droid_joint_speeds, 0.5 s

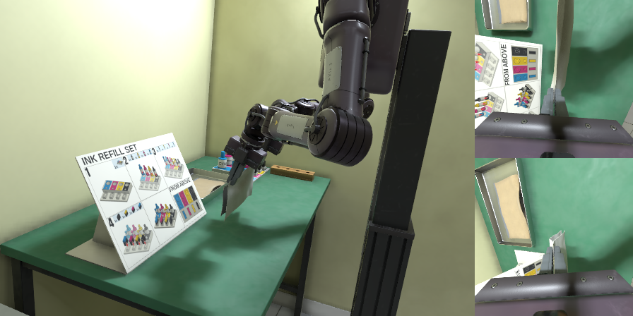R joints -10 35 -48 123 15 -77 -47, 337 -104 177, 36 0 -93, -93 0 -36, 2. L joints -12 35 -46 123 12 -76 133, 337 109 176, 35 0 -94, -93 1 -35, 2. Torso joints 945. Base. Camera -17 1048 499, 33 -91 -25, -93 -36 9

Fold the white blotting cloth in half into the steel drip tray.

[0.02, 0.00, -0.02, 0.00, 0.01, -0.01, 0.01, 1.00, -0.02, 0.00, 0.02, 0.01, -0.01, 0.01, -0.01, 0.99, 0.000, 0.026, -0.239, 0.005]
